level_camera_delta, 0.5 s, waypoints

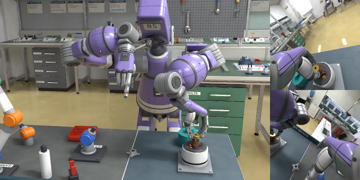R -28 307 1029, 0 100 0, -14 0 -99, 72, tips 15 -12 123, 15 105 124, 6 44 75, -10 40 66. L 206 443 934, 0 100 0, -93 0 -37, 21, tips 15 -28 124, 23 -65 125, 6 -64 125, -10 -43 56. Base. Camera 558, 0 29 96, 100 1 0

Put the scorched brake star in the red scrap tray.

R499500500500500500501t500500500i500500500m500500500r500500500 L499497500500476500486t501487496i499507498m501506497r500501500 B500500500
